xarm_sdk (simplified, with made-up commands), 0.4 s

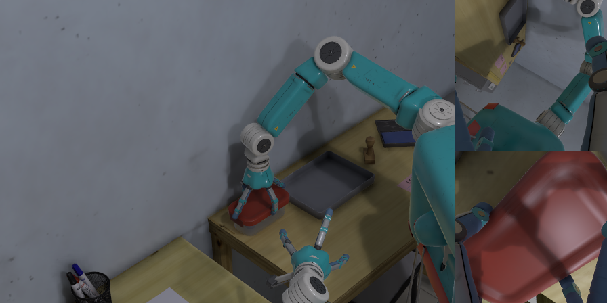R 458 -442 65, -1 0 -100, -63 78 1, 94, tips 0 -56 123, 93 0 112, 0 51 123, -92 0 112. L 375 -45 258, -24 -94 -26, 90 -32 31, 126, tips 0 73 123, 92 0 112, 0 -73 123, -92 0 112. Camera 597 1179 1402, -3 -81 -58, -100 7 -5
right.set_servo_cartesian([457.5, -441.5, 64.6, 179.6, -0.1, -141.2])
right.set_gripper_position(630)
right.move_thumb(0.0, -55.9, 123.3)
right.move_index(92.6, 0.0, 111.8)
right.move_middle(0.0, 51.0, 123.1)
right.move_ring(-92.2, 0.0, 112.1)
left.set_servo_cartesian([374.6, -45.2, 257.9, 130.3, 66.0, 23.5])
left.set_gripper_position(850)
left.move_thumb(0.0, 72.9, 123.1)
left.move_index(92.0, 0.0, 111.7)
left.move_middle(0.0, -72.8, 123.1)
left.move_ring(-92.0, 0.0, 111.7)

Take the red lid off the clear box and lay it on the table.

right.set_servo_cartesian([457.1, -442.3, 69.1, 179.7, -0.1, -141.2])
right.set_gripper_position(530)
right.move_thumb(0.0, -22.8, 118.5)
right.move_index(87.8, 0.0, 115.4)
right.move_middle(0.0, 4.9, 109.1)
right.move_ring(-87.7, 0.0, 115.5)
left.set_servo_cartesian([374.7, -44.9, 263.6, 130.4, 66.0, 23.6])
left.move_thumb(0.0, 72.7, 123.1)
left.move_index(96.0, 0.0, 109.1)
left.move_ring(-96.0, 0.0, 109.1)
